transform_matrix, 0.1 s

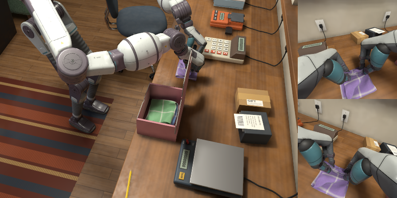R 765 0 808, -16 23 -96, 98 19 -12, 0, tips 21 47 154, 26 66 156, 9 56 78. L 747 74 808, -1 -43 -90, -98 -19 11, 0, tips 20 -48 154, 25 -67 156, 9 -56 79. Base. Camera 1004 -1024 1743, -28 60 -75, 91 42 0
right matrix: -0.152 0.975 -0.159 0.765 0.956 0.186 0.226 0.000 0.250 -0.117 -0.961 0.808; gripper: 0.000; thumb: 0.021 0.047 0.154; index: 0.026 0.066 0.156; middle: 0.009 0.056 0.078
left matrix: 0.218 -0.976 -0.013 0.747 -0.881 -0.191 -0.434 0.074 0.421 0.106 -0.901 0.808; gripper: 0.000; thumb: 0.020 -0.048 0.154; index: 0.025 -0.067 0.156; middle: 0.009 -0.056 0.079
base: 0.000 0.000 0.000

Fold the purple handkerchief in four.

right matrix: -0.145 0.972 -0.185 0.772 0.957 0.186 0.223 0.001 0.251 -0.145 -0.957 0.792; thumb: 0.024 0.065 0.148; index: 0.029 0.048 0.149
left matrix: 0.233 -0.971 -0.044 0.754 -0.878 -0.190 -0.440 0.077 0.419 0.141 -0.897 0.793; thumb: 0.023 -0.069 0.147; index: 0.028 -0.046 0.148; middle: 0.009 -0.055 0.079
